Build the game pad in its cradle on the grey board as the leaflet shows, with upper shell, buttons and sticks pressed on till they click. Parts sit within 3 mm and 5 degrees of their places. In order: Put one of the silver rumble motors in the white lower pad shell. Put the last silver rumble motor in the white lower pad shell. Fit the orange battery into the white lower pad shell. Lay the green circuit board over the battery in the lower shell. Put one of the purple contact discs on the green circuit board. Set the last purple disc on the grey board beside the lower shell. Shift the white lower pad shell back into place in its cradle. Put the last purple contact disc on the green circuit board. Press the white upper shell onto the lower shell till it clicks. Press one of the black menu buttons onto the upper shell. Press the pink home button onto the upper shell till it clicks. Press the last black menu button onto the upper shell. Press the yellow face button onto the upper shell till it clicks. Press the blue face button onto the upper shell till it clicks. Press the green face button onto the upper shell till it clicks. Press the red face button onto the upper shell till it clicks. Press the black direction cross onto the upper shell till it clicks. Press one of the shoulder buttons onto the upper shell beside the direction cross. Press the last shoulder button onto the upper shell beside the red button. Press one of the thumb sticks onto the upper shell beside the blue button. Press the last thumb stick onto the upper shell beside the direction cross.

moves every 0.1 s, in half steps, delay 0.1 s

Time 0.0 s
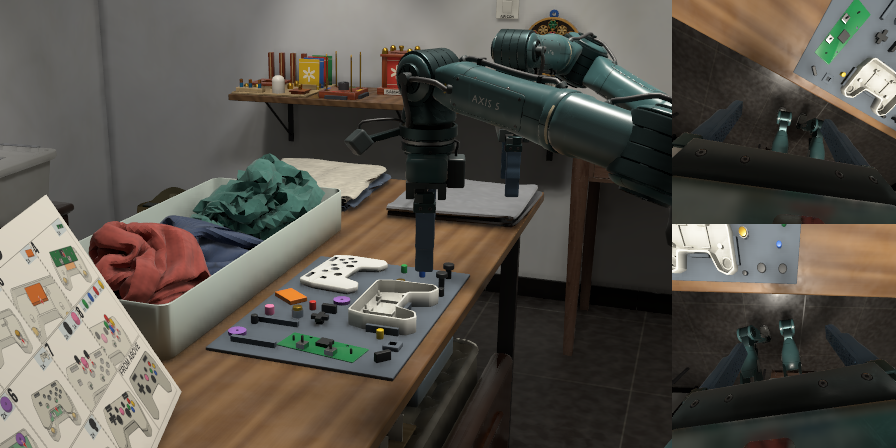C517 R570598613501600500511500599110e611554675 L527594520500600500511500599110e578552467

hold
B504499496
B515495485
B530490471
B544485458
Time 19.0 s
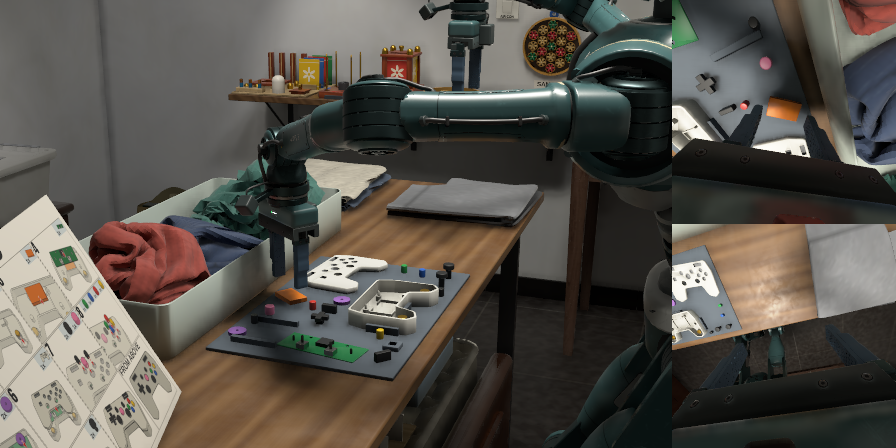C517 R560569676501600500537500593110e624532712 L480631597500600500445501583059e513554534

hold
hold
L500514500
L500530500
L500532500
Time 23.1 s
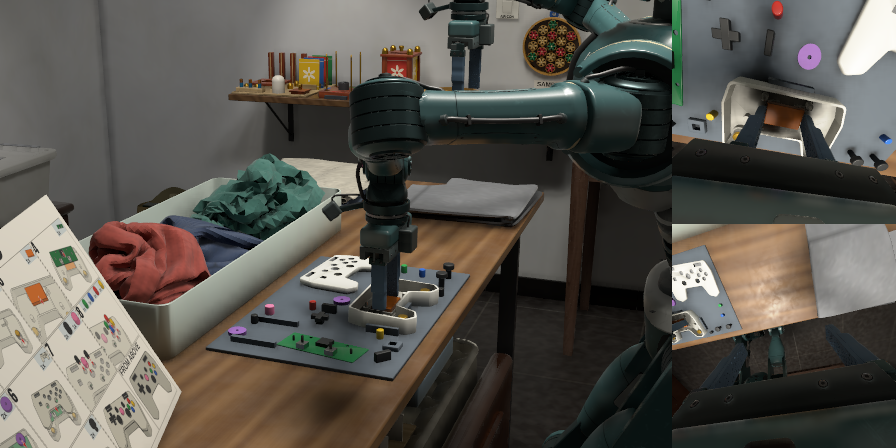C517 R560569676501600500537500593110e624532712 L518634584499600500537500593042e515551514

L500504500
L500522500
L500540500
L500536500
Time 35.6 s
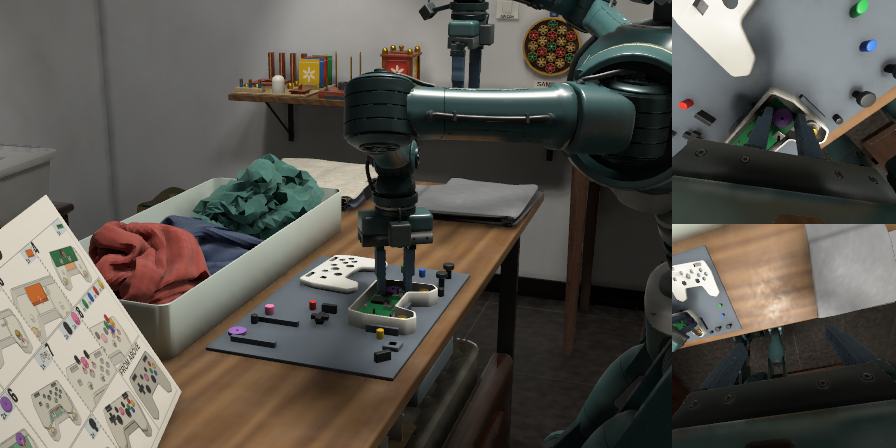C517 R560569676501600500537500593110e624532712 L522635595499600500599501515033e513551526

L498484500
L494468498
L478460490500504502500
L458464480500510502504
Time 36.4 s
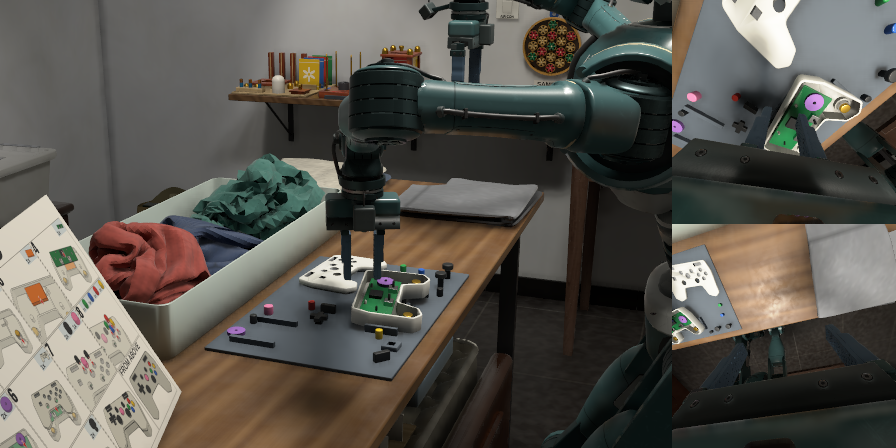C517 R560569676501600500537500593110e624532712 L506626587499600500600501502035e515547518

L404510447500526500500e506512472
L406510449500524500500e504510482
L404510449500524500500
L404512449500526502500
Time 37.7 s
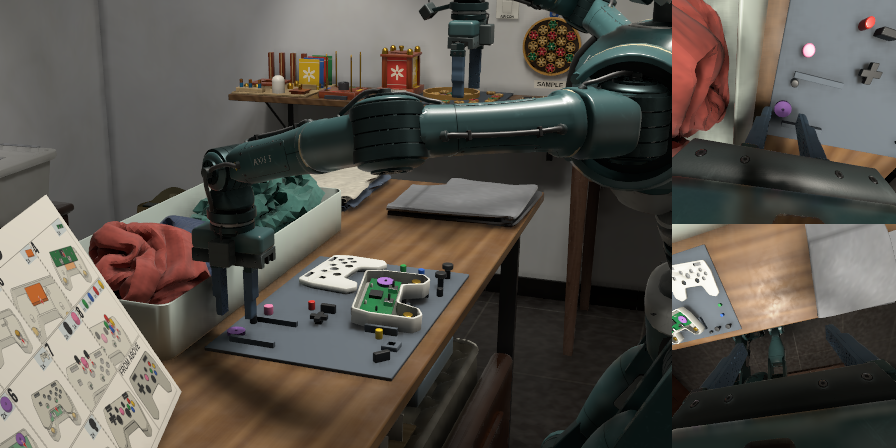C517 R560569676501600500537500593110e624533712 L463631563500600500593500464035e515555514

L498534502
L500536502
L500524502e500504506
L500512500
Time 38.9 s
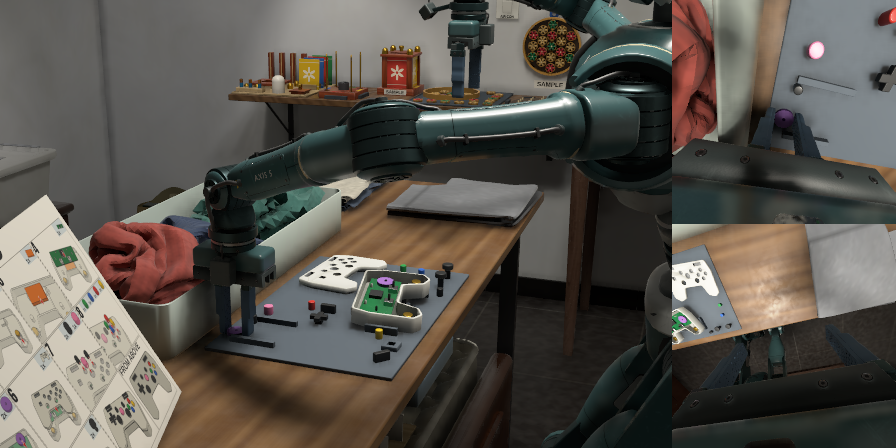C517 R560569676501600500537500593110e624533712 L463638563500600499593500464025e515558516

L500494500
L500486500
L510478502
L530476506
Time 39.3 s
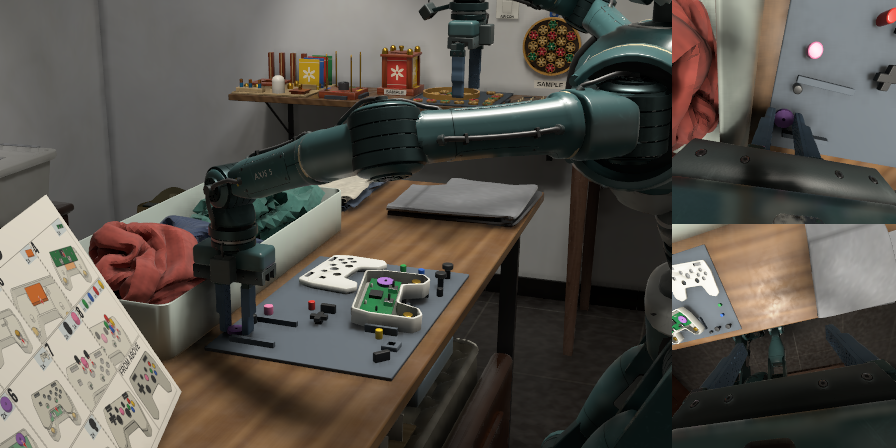C517 R560569676501600500537500593110e624533712 L463637563499600499593500464025e515557515

L556476511
L580478515
L598480519e514474460
L602484521e512478468
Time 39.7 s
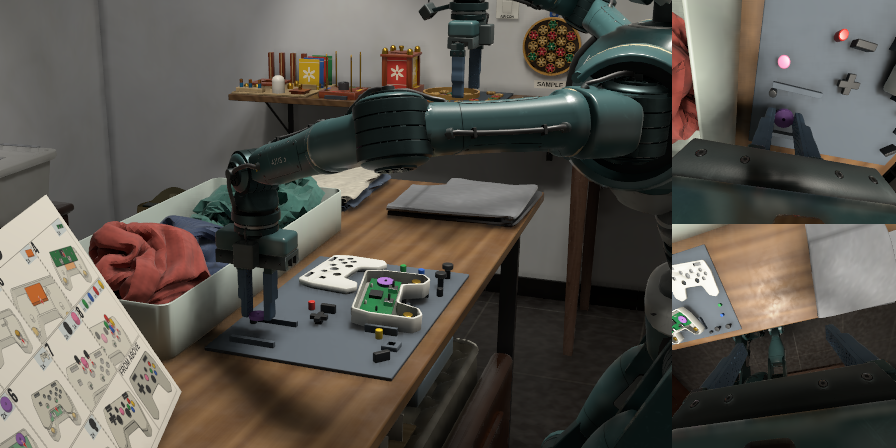C517 R560569676501600500537500593110e624533712 L473632565499600499593501464025e516553509

L602488521e510482476
L602492521e508486482
L600496519e504492492
L600498519e502492496
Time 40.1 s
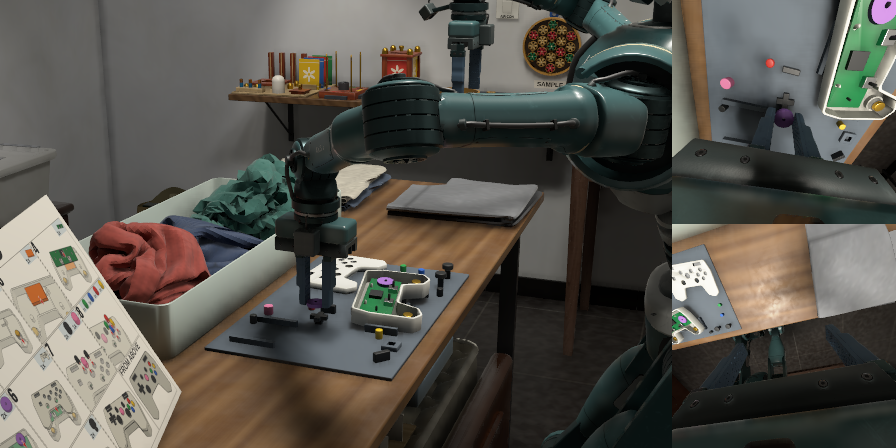C517 R560569676501600500537500593110e624533712 L494629570498600500593501464025e518549504

L588500517
L566502513
L538500508
hold
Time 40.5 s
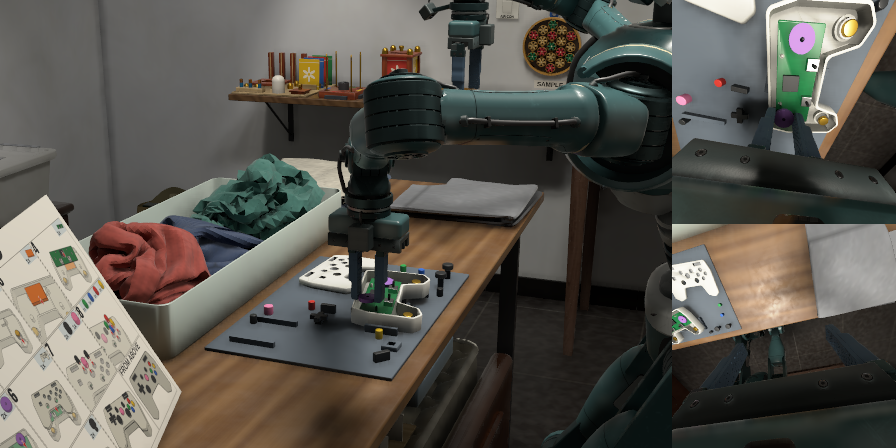C517 R560569676501600500537500593110e624533712 L512629573498600500593501464025e519548504

hold
hold
L502502494510498504500
L504504488518498508500
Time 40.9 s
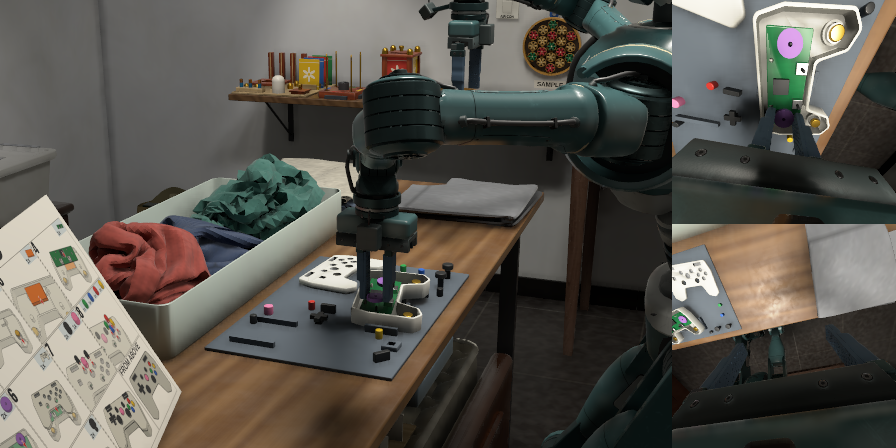C517 R560569676501600500537500593110e624533712 L513629574499600500593501464025e518548504

L504504488516498508500
L502506496
L500506502
L500508502
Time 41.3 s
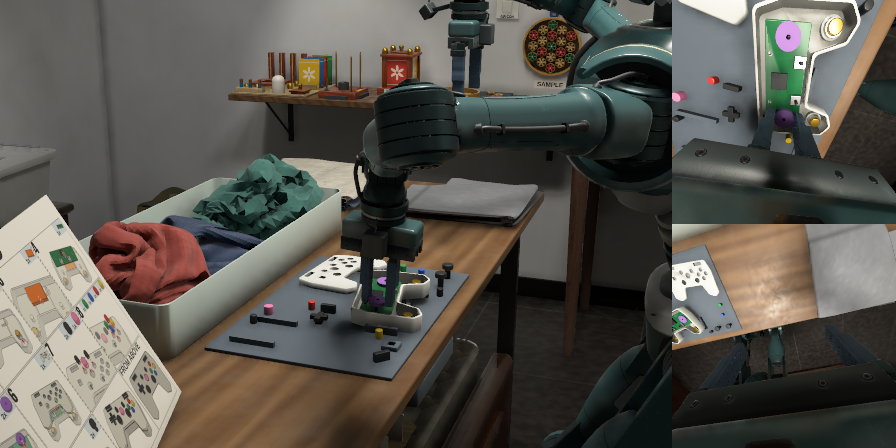C517 R560569676501600500537500593110e624533712 L514630572494599509593509466025e521550497

L500508500
L500508500
hold
L500508500
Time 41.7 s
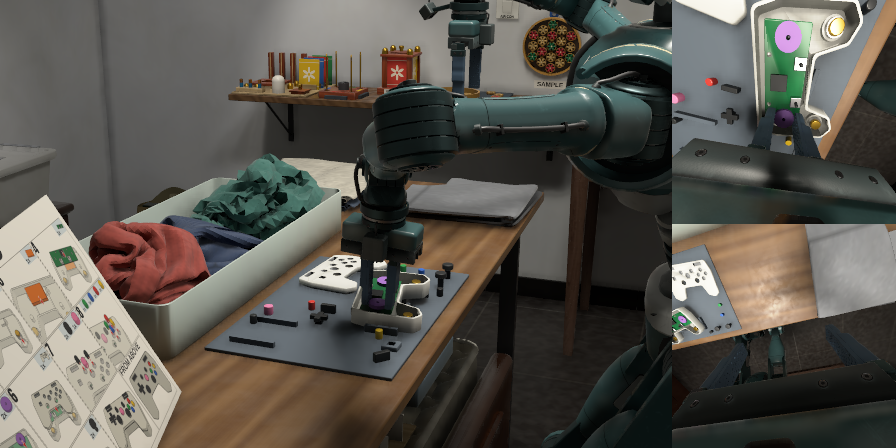C517 R560569676501600500537500593110e624533712 L514631572494599509593509465025e521550497

hold
hold
hold
L500496500
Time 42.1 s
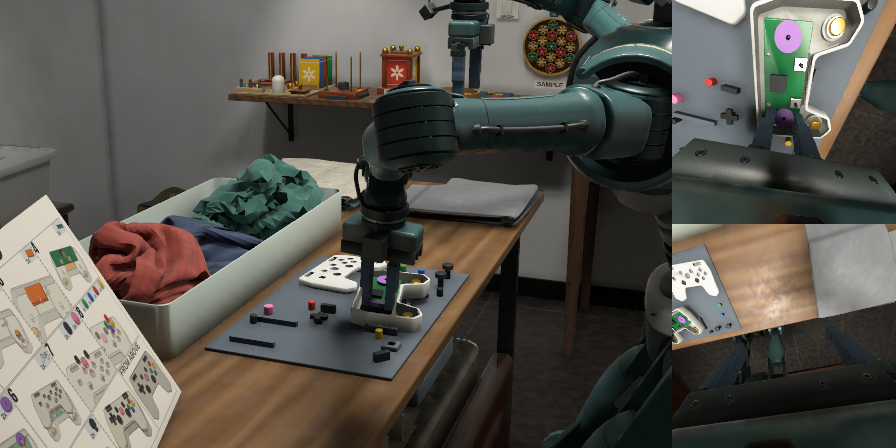C517 R560569676501600500537500593110e624533712 L514631572494599509593509465024e521551497

L500486498
L494472494
L488466490498500498500
L480470484496500498500
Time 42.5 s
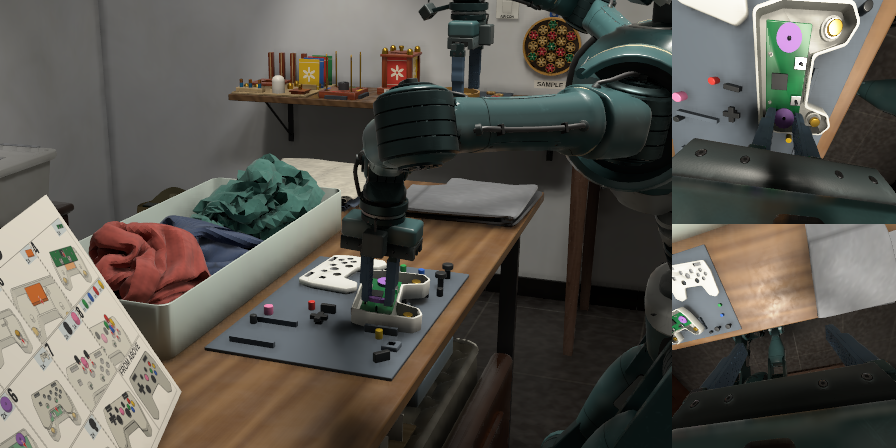C517 R560569676501600500537500593110e624533712 L514629572494599509593508465024e522550496

L474480478494500498500
L460492468492500496500
L450504462492498496500e504494494
L456524466492498496500
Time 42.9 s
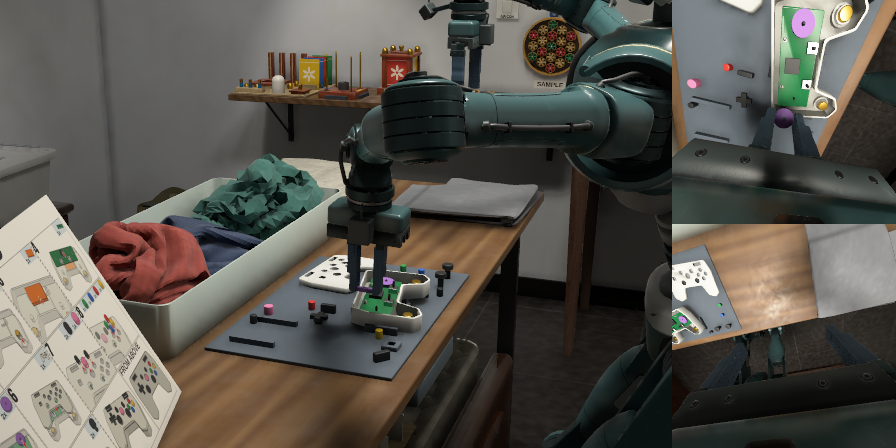C517 R560569676501600500537500593110e624533712 L508624567496600505594505465024e523548494

L466542474494500498500
L480554484496500498500
L486552488
L494540494498500500500
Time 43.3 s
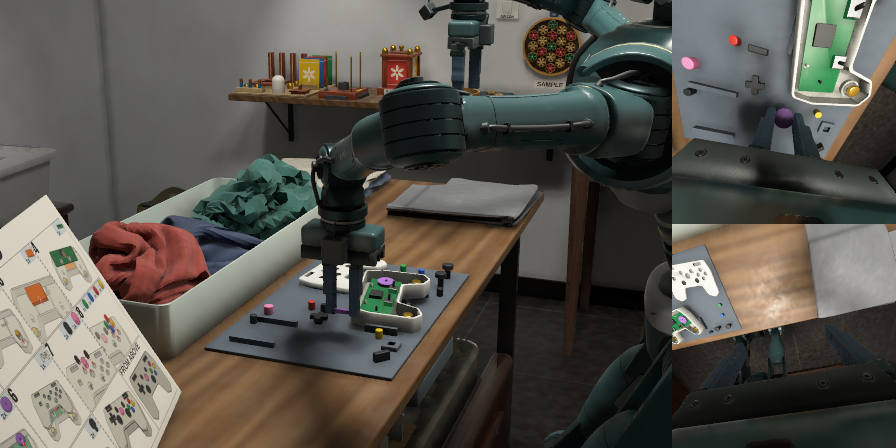C517 R560569676501600500537500593110e624532712 L501631561499600500594501466024e523550494

L498526498
L500514502
L500508500500500500510
L500506500500500500508
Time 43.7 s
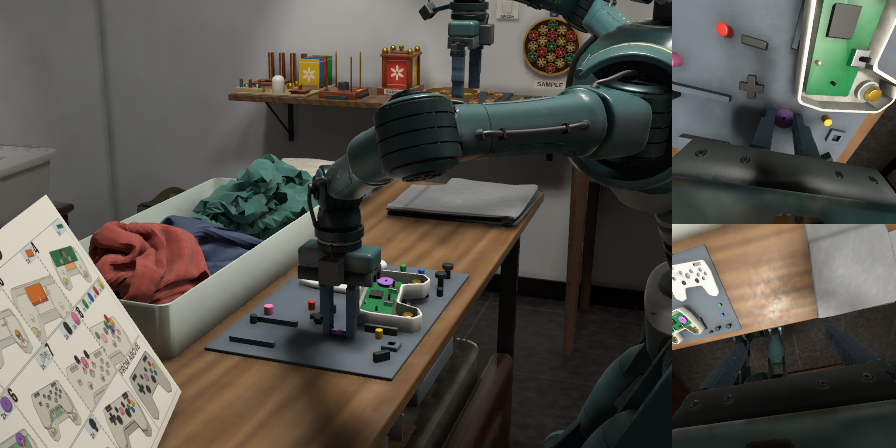C517 R560569676501600500537500593110e624532712 L500638560499600499594501466024e522553496

hold
hold
L500496500
L500488500
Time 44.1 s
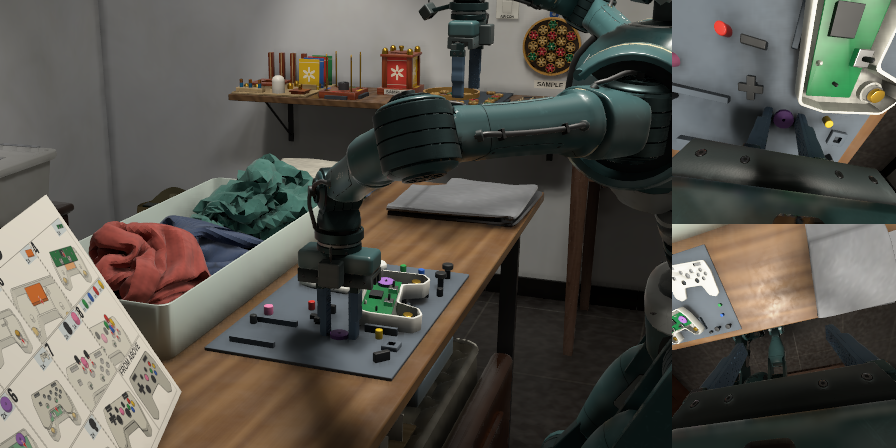C517 R560569676501600500537500593110e624532712 L500638560499600499594501466032e522553496

L500476500
L500464500
L502456502500500500540
L510460516502496500540
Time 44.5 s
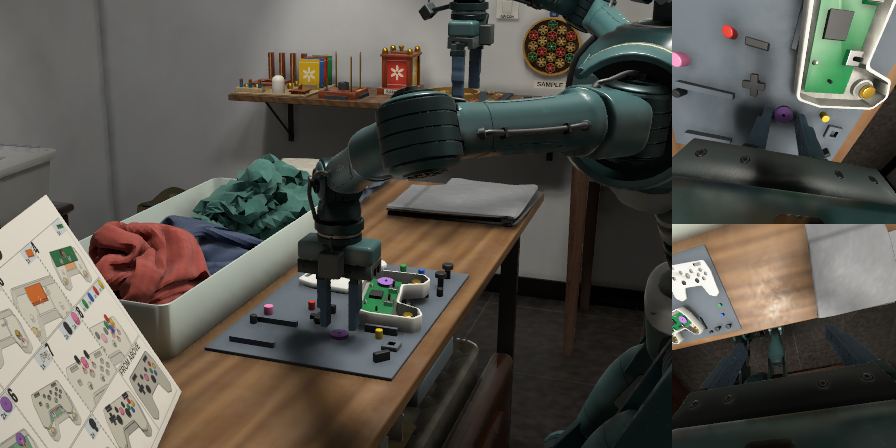C517 R560569676501600500537500593110e624532712 L500634560499600499594501466032e522551495

L522466532504494502540e496484510
L536474552508490504532e490482522
L547480566510486504500
L553490572510484504500
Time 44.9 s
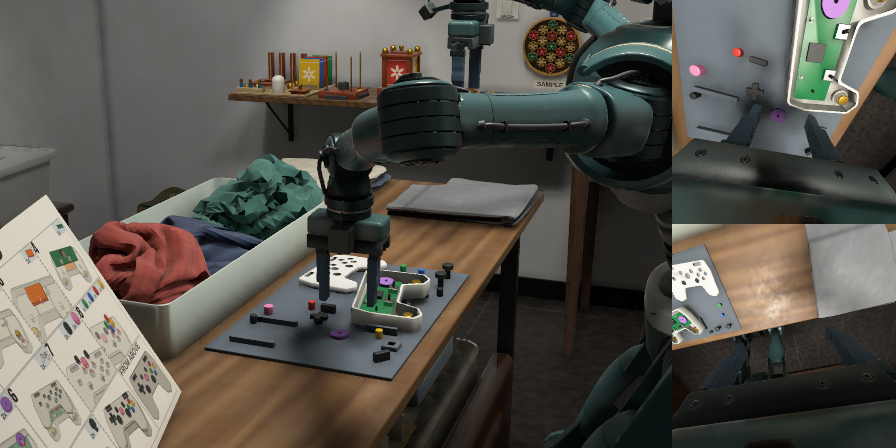C517 R560569676501600500537500593110e624532712 L504626567497600502595503470066e522548496

L551498570510484504500
L541504558508488502500
L528506538506492502500
L514504518
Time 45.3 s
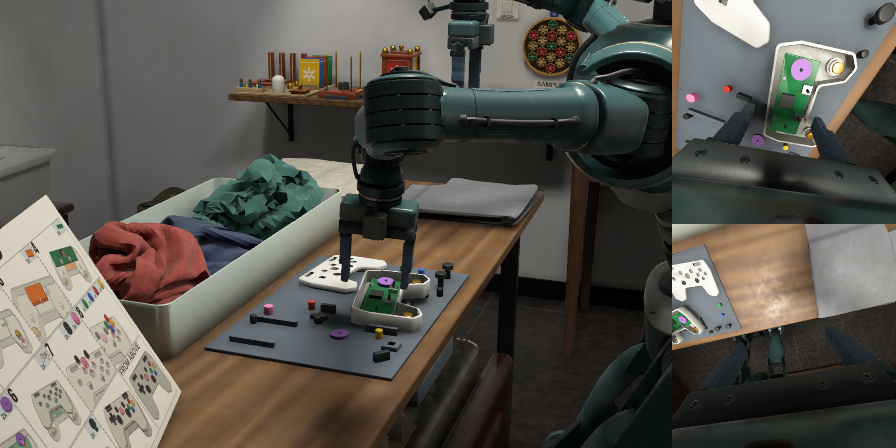C517 R560569676501600500537500593110e624532712 L514625581494599509598508480080e518548505

hold
hold
hold
L498514500500500498500
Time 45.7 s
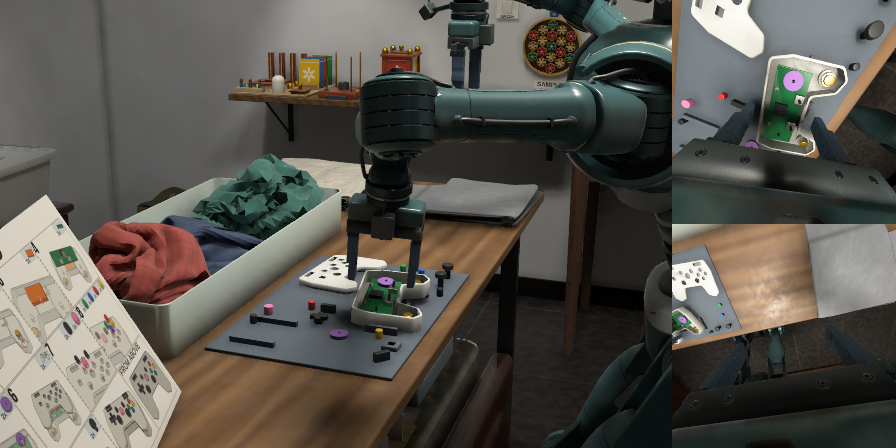C517 R560569676501600500537500593110e624532712 L516626583493599510598509482080e517548506

L496526502498500498500
L498530502e496510512
L498524502e496502512
L500516502e498506506
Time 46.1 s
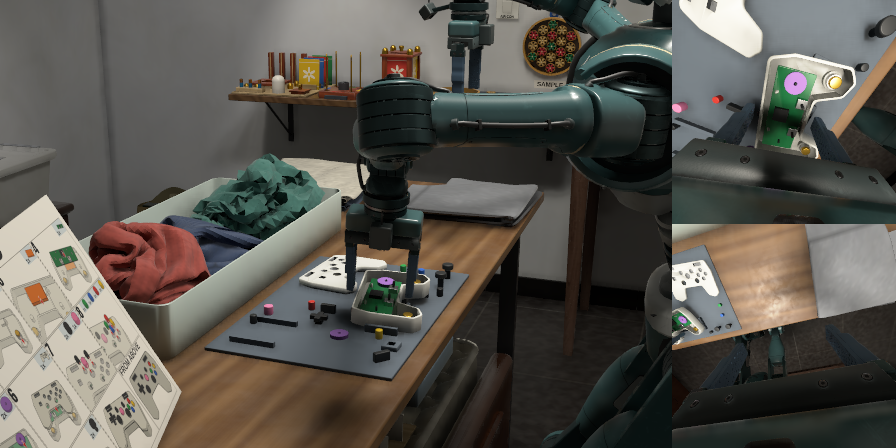C517 R560569676501600500537500593110e624533712 L515631583494599509598508482080e517550508

L500508502e498502504
L500506500
hold
hold
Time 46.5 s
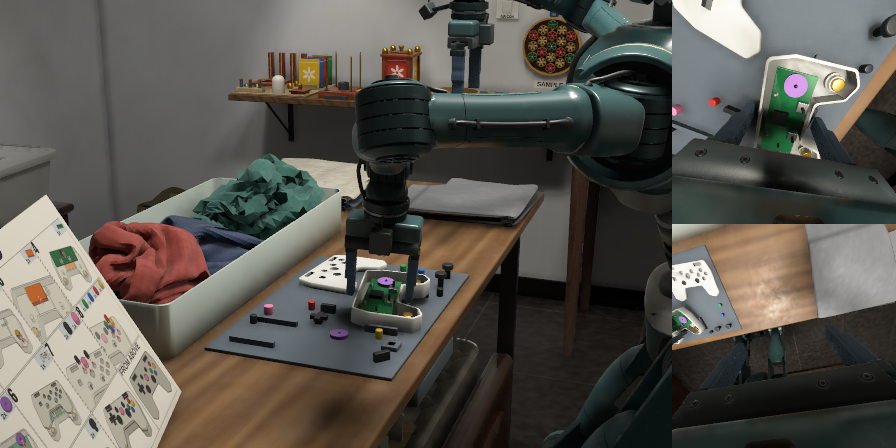C517 R560569676501600500537500593110e624532712 L515632584494599509598508482080e516551509

L500500500500500500482
hold
hold
hold
L500500500500500500494
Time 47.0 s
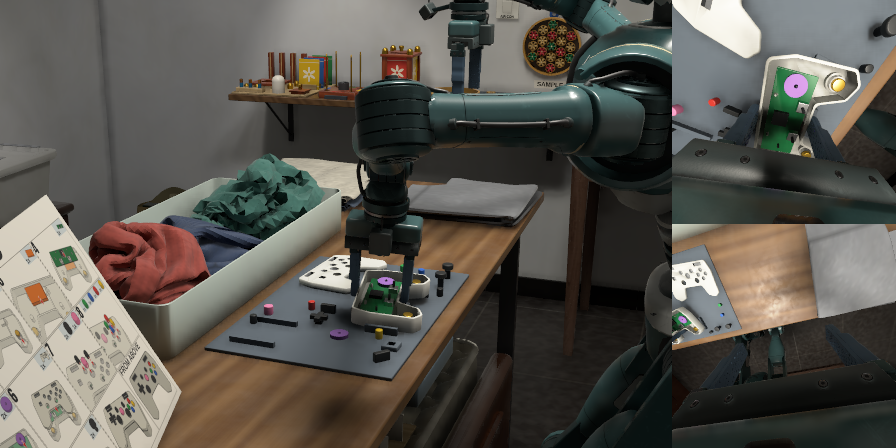C517 R560569676501600500537500593110e624533712 L515632584494599509598508482066e516551509

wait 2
L500498500
L500496500
L500490500
L500486500500502500500
L502488500496508498500
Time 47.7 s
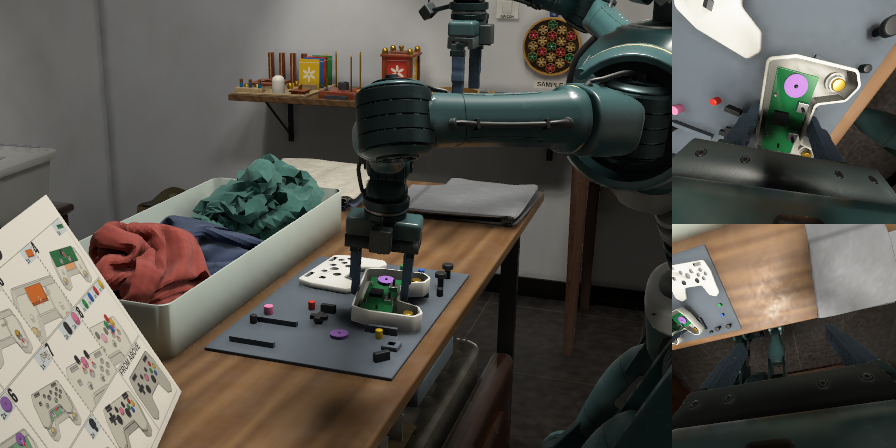C517 R560569676501600500537500593110e624533712 L515631584494599509598508482065e517550509

L504492500492514496500
L504496502490520496500
L504500504490520496500
L504502504490518496500
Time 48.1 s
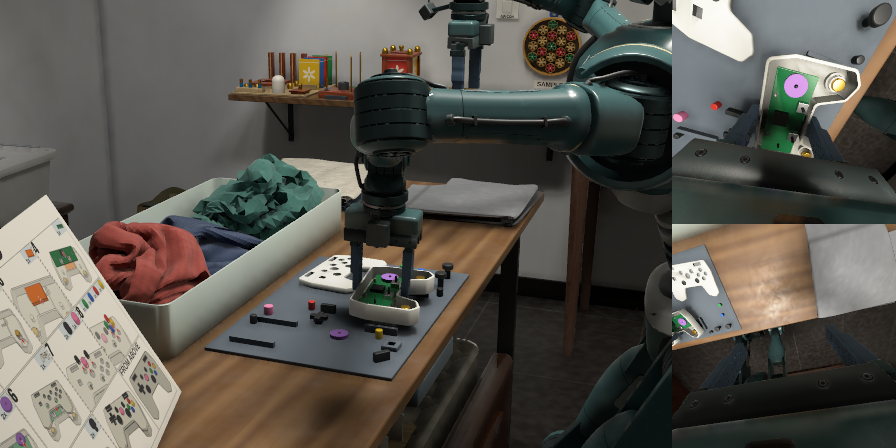C517 R560569676501600500537500593110e624533712 L516630584497600504596504471065e516549511

L502504502492512496500
L502502500
L502500498500502500500
hold
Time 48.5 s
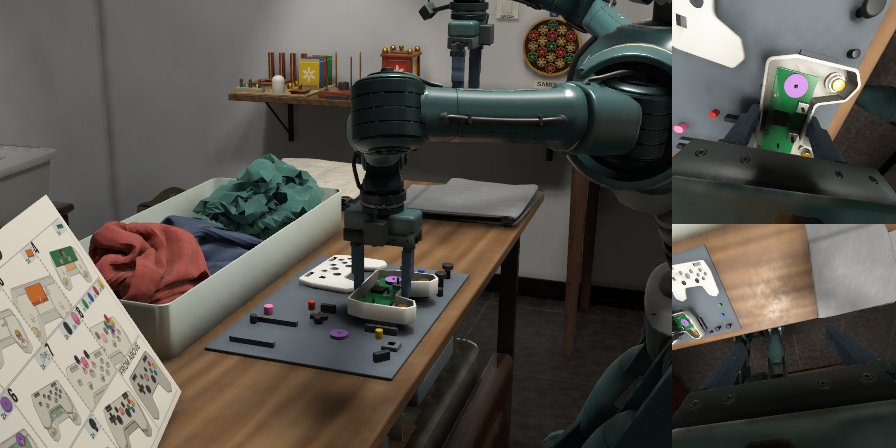C517 R560569676501600500537500593110e624533712 L516631584499600500593501464065e515549514

hold
L498502502
L498504502500500498500
L500506502
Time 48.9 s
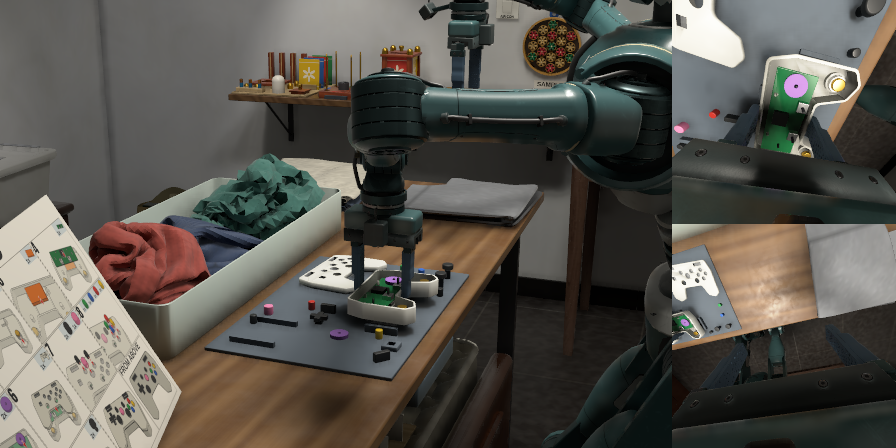C517 R560569676501600500537500593110e624533712 L516631584499600500593501463065e515549514

L500506500
L500508500
L500508500
L502510500
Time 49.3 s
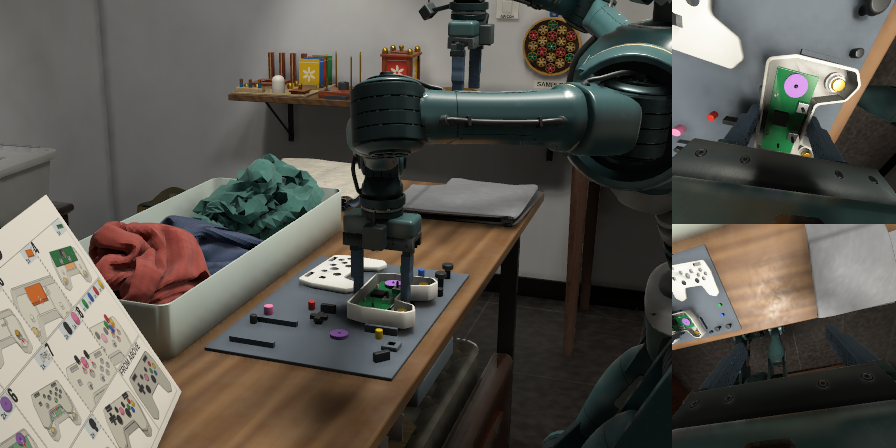C517 R560569676501600500537500593110e624533712 L516633584500600500593500463065e515550514

L502512500
L500510500
L500506500
L500504500
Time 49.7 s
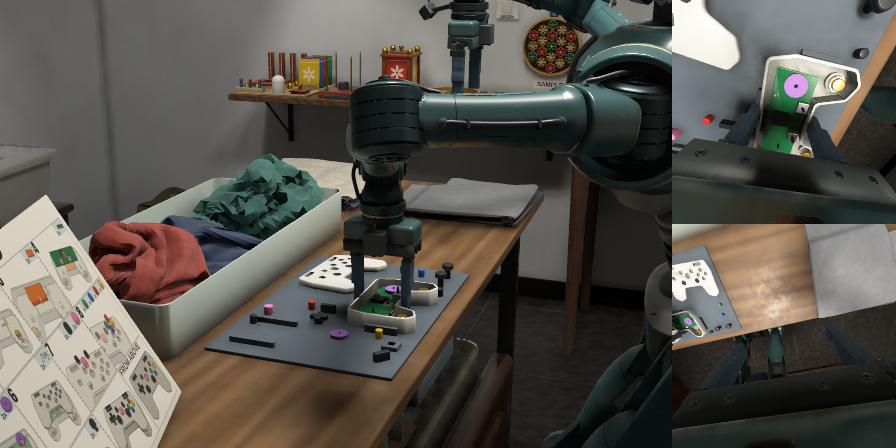C517 R560569676501600500537500593110e624533712 L516635584500600500593500463065e515552515

hold
hold
L500502500500500500510
L500502500500500500509
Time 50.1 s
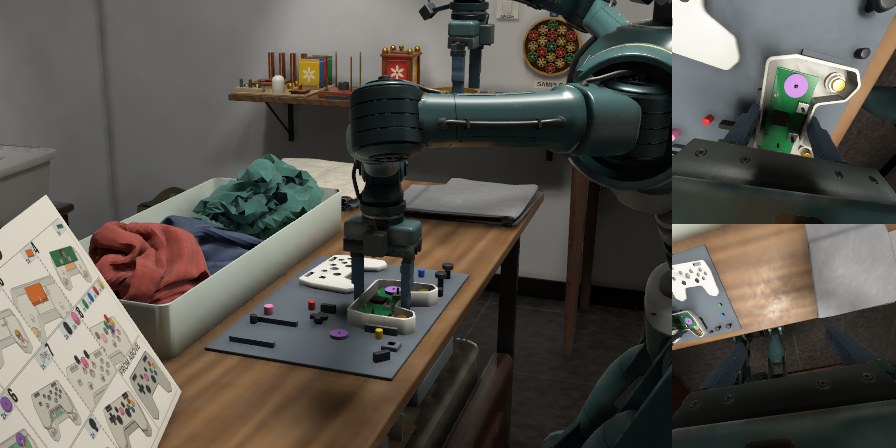C517 R560569676501600500537500593110e624533712 L516635584499600500593501463065e515552515

hold
hold
L500498500
L500492500
L500484500
